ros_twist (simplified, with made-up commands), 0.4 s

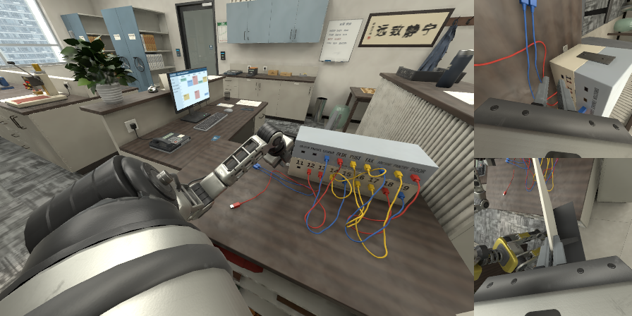R 453 -324 328, 4 58 -82, 77 -54 -35, 4. L 545 387 121, 61 9 -78, 79 -4 61, 18. Base. Head 55 35. Camera 91 72 502, 47 67 -57, 82 -57 0

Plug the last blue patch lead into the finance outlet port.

right_twist: {linear: {x: 0.000, y: 0.000, z: 0.000}, angular: {x: 0.00, y: 0.00, z: 0.00}}
right_gripper: {position: 0.000}
left_twist: {linear: {x: -0.031, y: 0.121, z: -0.050}, angular: {x: 0.22, y: 0.93, z: 0.33}}
left_gripper: {position: 0.018}
cmd_vel: {linear: {x: 0.000, y: 0.000}, angular: {z: 0.000}}
head: {pan: 0.00, tilt: 0.00}
